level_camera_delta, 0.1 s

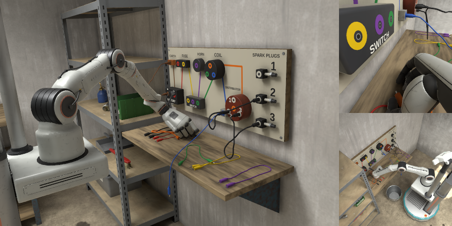R 89 554 1576, 46 84 29, 54 0 -84, 24, tips 24 35 155, 24 98 156, 9 62 105, -14 57 94, -31 56 84. Base. Camera 1315, -2 26 97, 100 7 0

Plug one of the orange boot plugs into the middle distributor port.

R483500504500500500499t500500500i500500500m500500500r500500500l500500500 B500500500
